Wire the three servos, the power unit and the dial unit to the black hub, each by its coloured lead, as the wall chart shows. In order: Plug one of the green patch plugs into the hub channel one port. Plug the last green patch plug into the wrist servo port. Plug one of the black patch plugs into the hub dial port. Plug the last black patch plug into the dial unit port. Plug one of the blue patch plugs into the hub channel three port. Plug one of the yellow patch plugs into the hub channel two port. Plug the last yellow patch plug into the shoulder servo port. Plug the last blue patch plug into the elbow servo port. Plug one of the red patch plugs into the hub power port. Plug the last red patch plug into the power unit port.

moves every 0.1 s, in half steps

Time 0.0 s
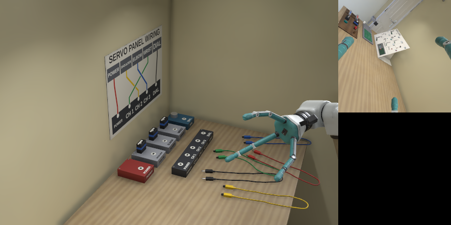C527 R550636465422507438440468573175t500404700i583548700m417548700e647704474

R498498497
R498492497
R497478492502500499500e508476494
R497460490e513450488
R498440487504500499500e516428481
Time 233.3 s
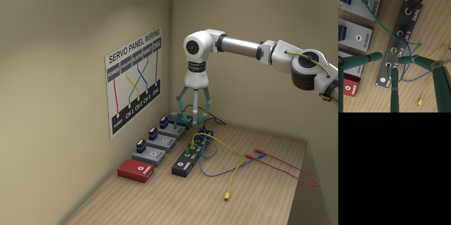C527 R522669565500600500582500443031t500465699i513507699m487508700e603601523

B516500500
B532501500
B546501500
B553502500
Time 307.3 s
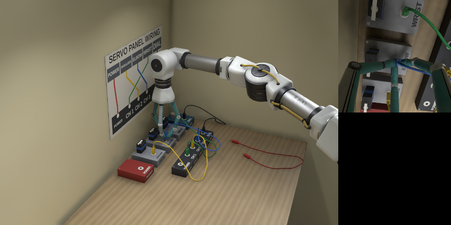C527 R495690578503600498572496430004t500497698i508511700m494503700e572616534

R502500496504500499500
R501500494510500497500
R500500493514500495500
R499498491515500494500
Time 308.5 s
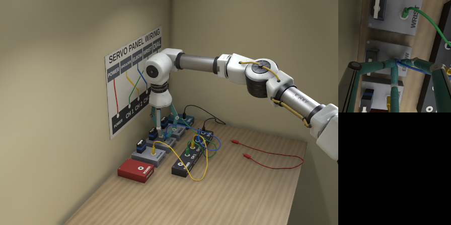C527 R495690577508599510572501430004t500497698i508511700m494503700e572612533

R502498499497500502500
R500498497491500504500
R500498497488500507500
R500498497485500506500
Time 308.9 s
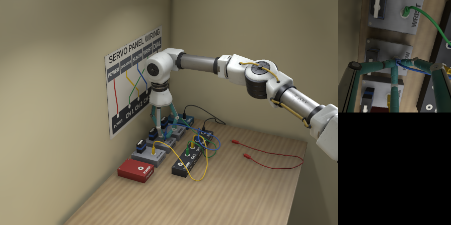C527 R494690577506600506572500430004t500497698i508511700m494503700e571613533

R498498497486500508500
R498498497486500508500
R499498496489500505500
hold
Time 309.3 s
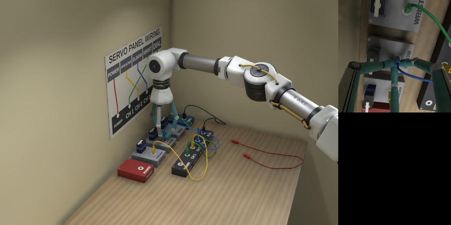C527 R494690577503600498572497430004t500496699i508511700m494503700e571615533

hold
hold
R502498496
hold
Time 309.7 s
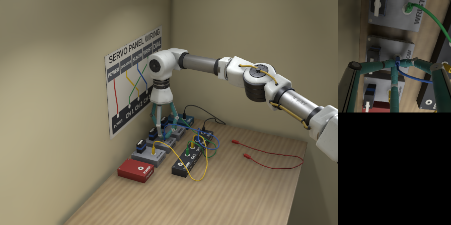C527 R494690577503600498572496430004t500496699i508511700m494503700e571616533

hold
R504498495
hold
hold
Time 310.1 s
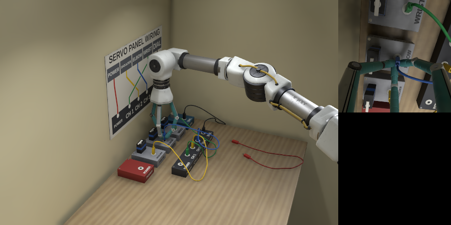C527 R494690577503600498572496430004t500496699i508511700m494503700e571616533

R504500495
hold
hold
hold
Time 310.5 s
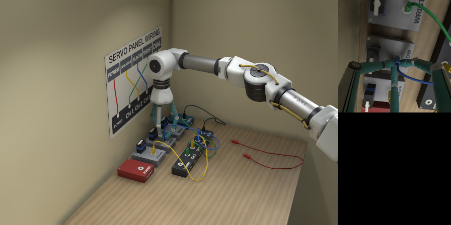C527 R494690576503600498572496430004t500496699i508511700m494503700e571616533

Ri488482494
Ri487481493
hold
R503498498t500510496i488483493
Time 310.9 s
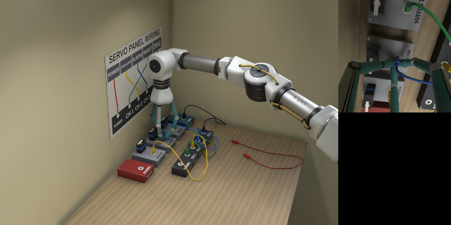C527 R494690576503600498572496430003t500495699i507510699m494503700e571616533

Ri488483494
Rt500511496
hold
hold
hold
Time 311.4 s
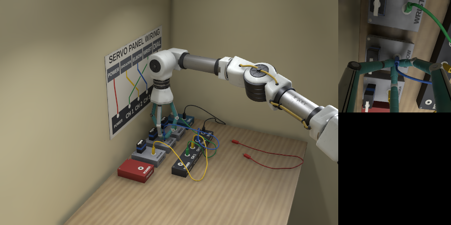C527 R494690577503600498572496430003t500495699i507510699m494503700e571616533

R502500496
R502502496
R502504496
R502506496
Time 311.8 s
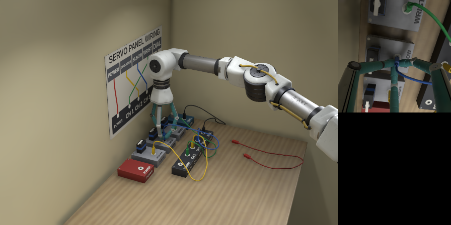C527 R494690576503600498572497430003t500495699i507510699m494503700e571616533

hold
hold
R503504498
hold
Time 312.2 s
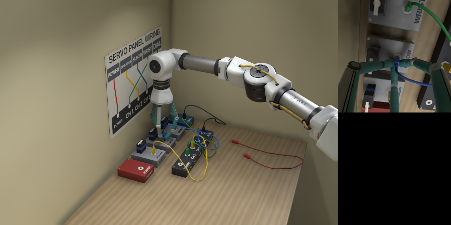C527 R494690576503600498572497430003t500495699i507510699m494503700e571616533

hold
Rt500507497
Rt500510496
Rt500514494
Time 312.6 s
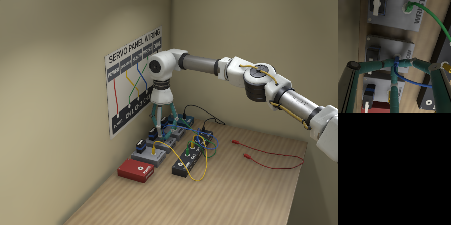C527 R494690576503600498572497430003t500494699i506509699m494502700e571616533

Rt500518492
Rt500521491
hold
hold
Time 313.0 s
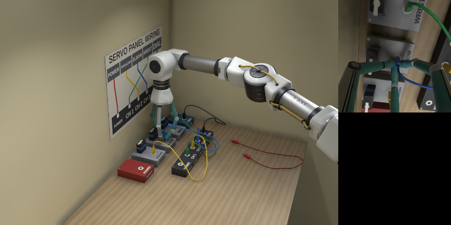C527 R494691576503600498572496430003t500497698i506512700m494504700e571616533

hold
hold
hold
R503502500
R503504500
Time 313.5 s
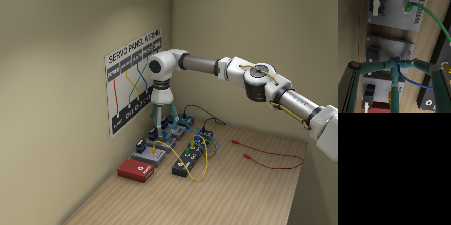C527 R494691577503600498572496430003t500497698i506512700m494504700e571616533

R503506500
R504508499
R504510499
hold
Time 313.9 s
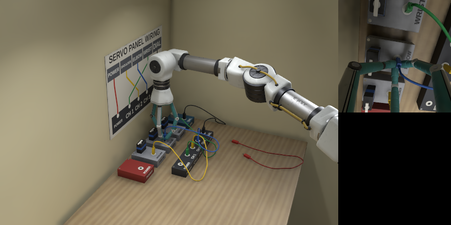C527 R494691577503600498572496430003t500498697i506513700m494504700e570616533

hold
hold
R503508500
R501508502
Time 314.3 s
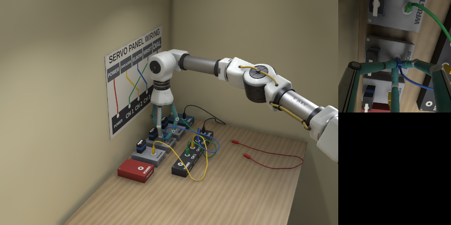C527 R494691577503600497572496430003t500499697i506514700m494505700e570617533

R500508503
hold
R501508504
R502510503
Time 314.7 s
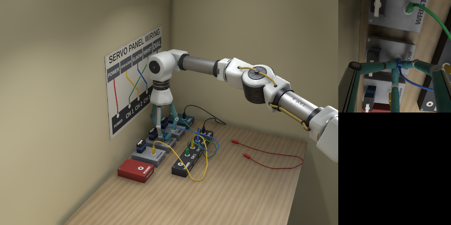C527 R493691577503600497572496430003t500500696i505514700m494505700e569617533

hold
R504512502
hold
hold
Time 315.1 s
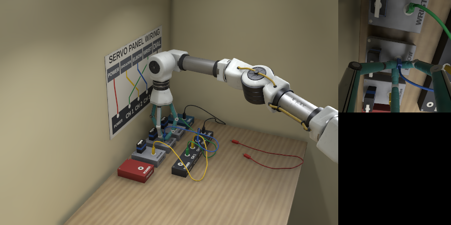C527 R493691577503600497572496430003t500500696i505515700m494505700e569617532

hold
R502512503
hold
hold
R501514502
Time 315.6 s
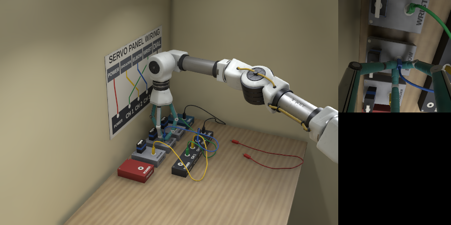C527 R493692577503600497572496430004t500500696i505515699m493505700e568618532

hold
hold
hold
hold
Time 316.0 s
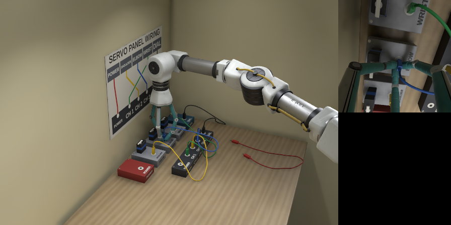C527 R493692577503600497572496430004t500501696i504516699m493506700e568618532

R504510502
R505508504
hold
R505506506
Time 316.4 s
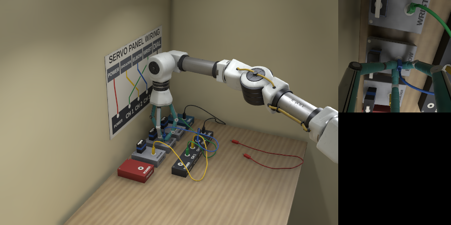C527 R493692577503600497572496430004t500501696i504516699m493506700e568618532

hold
hold
hold
R504508502501492502500
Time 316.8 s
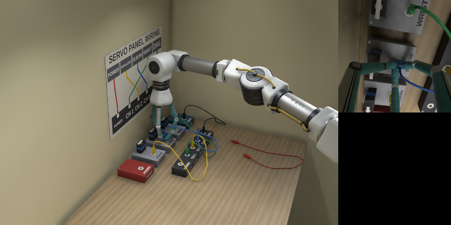C527 R493692578503600497572496430005t500501696i504516699m493506700e568618532

R504510502501484502500
R504512502501484502500
hold
hold
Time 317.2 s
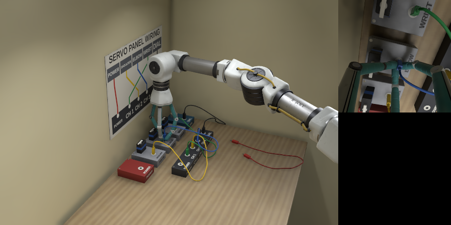C527 R493692578502600497577496436005t500501696i503516699m493506700e568618532

hold
hold
R505512504502500499500
R505514504
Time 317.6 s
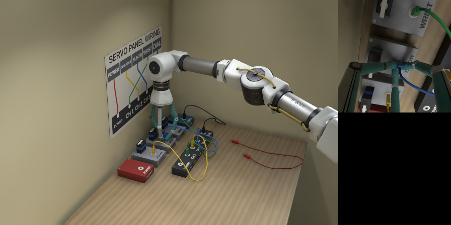C527 R493692578502600497577496436005t500501696i503516699m493506700e568618532

R504516502
R504516502
hold
hold
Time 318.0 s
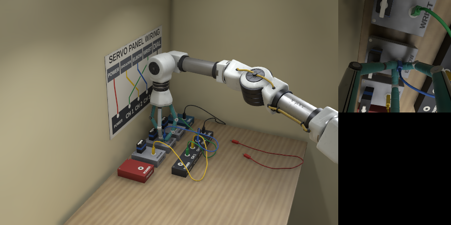C527 R493693578503600497577496436005t500501696i503516699m493505700e568619532

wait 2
R504510502
R504508502
R503504500
R503502500
R502500499
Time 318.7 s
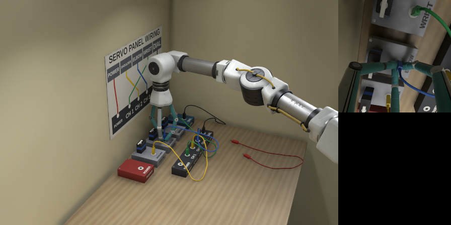C527 R493693578503600497577496436005t500501696i503516699m493505700e568618532

R502498499
hold
hold
Rt500497502i510505500m492503499
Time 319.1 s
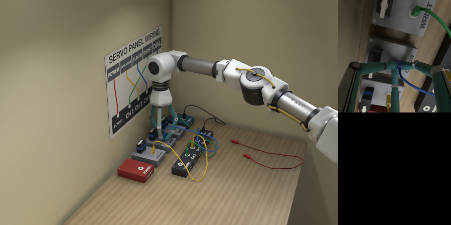C527 R493692578503600497577496436005t500500696i503516699m493505700e568618532

Rt500495503i510506499
Rt500494504
Ri509506500
Rt500494503i503502501
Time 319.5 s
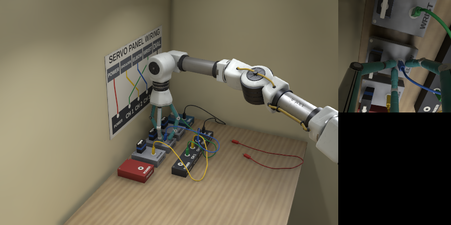C527 R493693578503600498577497436019t500498699i516524698m485508700e569618532

Rt500495501i499500501
Rt500496499i497498501
Rt500497497
Ri499499500
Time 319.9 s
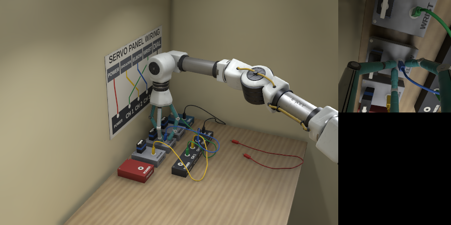C527 R493693578502600498577497436018t500498696i514522699m485508700e569618532

Rt500497500
Rt500499502
Rt500500504
Rt500504503
Rt500503503
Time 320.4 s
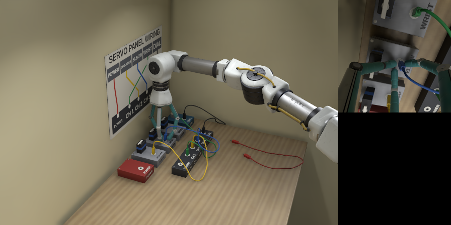C527 R493692578502600498577497436017t500499699i513522699m485508700e569618532

R504496495t500502501
R505486494t500499499
R507478492t500497498i500499500
R508470494i504495500
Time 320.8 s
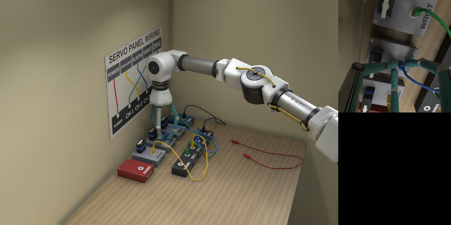C527 R493692578503600498577496436016t500500698i513522699m485508700e569617532

R508466494i505493500
R506464495i505493500
R506470495i503496500
hold
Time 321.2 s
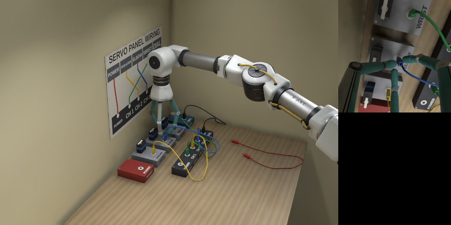C527 R494687578503600498577496436016t500498698i519514699m485508700e569615532

Ri501499500
Ri501499500
R504496495
hold
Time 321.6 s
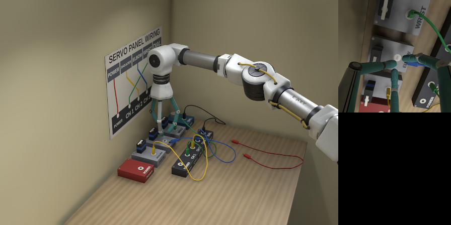C527 R494686578503600498577496436016t500498698i520512700m485508700e569614532

hold
hold
R505496494
hold
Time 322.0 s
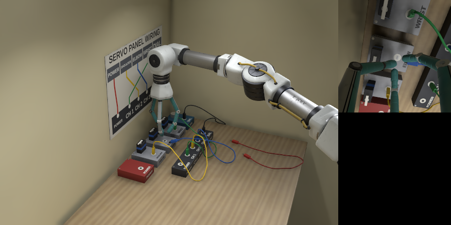C527 R494686578503600498577496436016t500498698i521512700m485508700e569614532

hold
hold
hold
Rt500488500i493495500m502499500
hold
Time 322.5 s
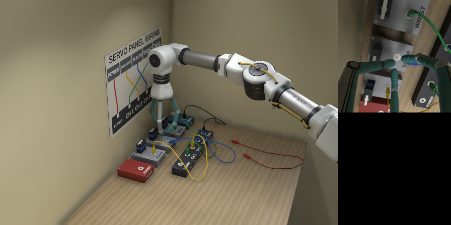C527 R494686578503600498577496436017t500491698i517510700m486508700e570614532

Rt500487501
Rt500485502
Rt500484501
Rt500485500
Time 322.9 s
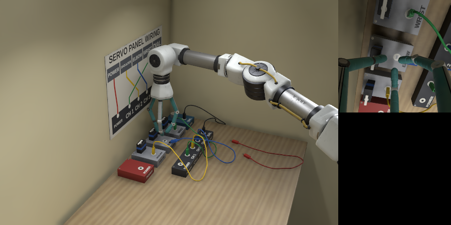C527 R494686578503600498577496436025t500475699i514508699m487507700e570614532

Rt500485500
Rt500482501
Rt500478502
Rt500476502
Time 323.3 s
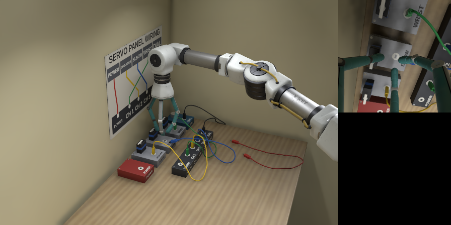C527 R495685577503600498577496436028t500469698i514508699m487507700e570614532

Rt500476502
hold
hold
R507494500505490511500t500488502
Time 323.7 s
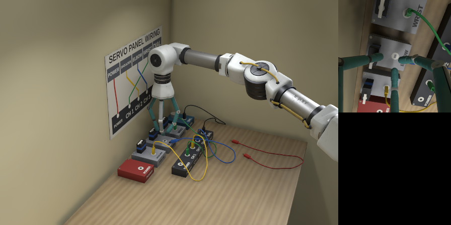C527 R495685577503600498577496436029t500468698i514508699m487507700e570614533

R518488494510480520500
R535484490515472531500e643484564
R544486483518466534500t500488502e656504562
R552494477518464539500t500499501
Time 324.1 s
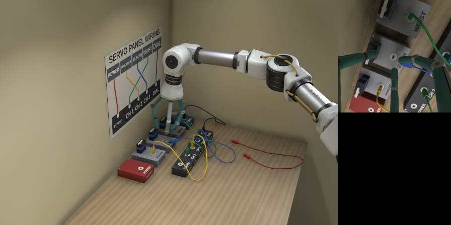C527 R498684577488599505585513449038t500455700i514508699m487507700e589611541

R556502472518462539500t500506500
R560510471518462539500t500508499
R560518471518462539500t500506499
R548516475515470531500
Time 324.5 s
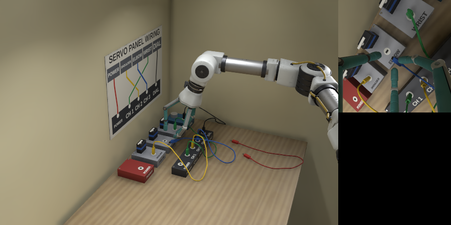C527 R506686573465593511588537470032t500463700i514508699m487507700e617619547

R531510482509480519500
hold
hold
hold
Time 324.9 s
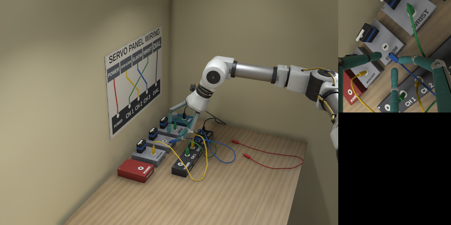C527 R508687572459591511588542477032t500464700i514508699m487507700e626625547

hold
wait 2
R502496499
R500496500
hold
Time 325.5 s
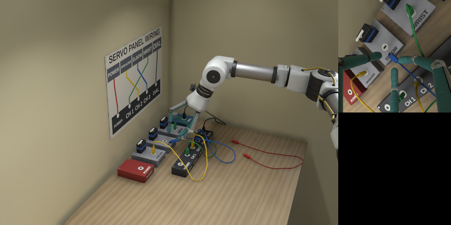C527 R508686572459591511588542476032t500464700i514508699m487507700e626625547

hold
hold
R502498496
R503508498501496502500
R506518498501494502500
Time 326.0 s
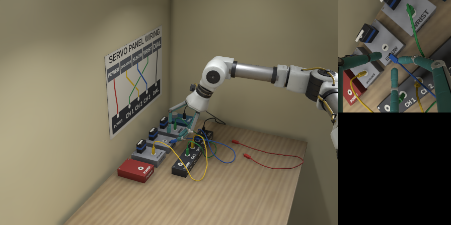C527 R508687572459591511588542477032t500464700i514508699m487507700e626625547

R509526499500492500500
R507526500500494500500
R506522498
R503518498
